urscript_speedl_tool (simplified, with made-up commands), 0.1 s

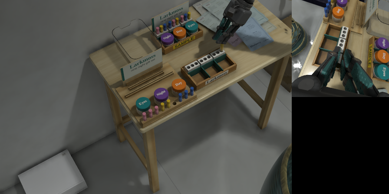R 213 1192 1117, -50 82 -29, -50 1 86, 12. Camera 1324, -5 81 58, 100 6 0

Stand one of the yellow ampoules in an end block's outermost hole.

speedl(in_tool([-0.024, -0.002, 0.021, 0.00, 0.00, 0.00]), a=5)
rq_move(236)
